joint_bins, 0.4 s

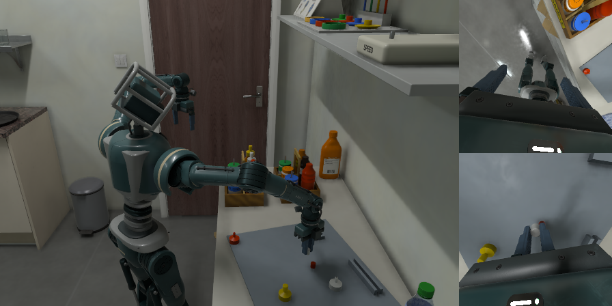R joints -21 108 -17 85 115 -55 -91, 341 -596 85, 0 0 -100, 98 -19 0, 18. L joints 135 36 -96 108 131 -98 74, 334 114 415, 0 0 -100, 0 -100 0, 110. Torso joints 498. Base. Camera -643 -1172 982, 64 65 -41, 71 -71 -1

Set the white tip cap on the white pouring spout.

73 108 191 48 141 97 64 0 128 128 128 128 128 128 128 255 128 128 128 128
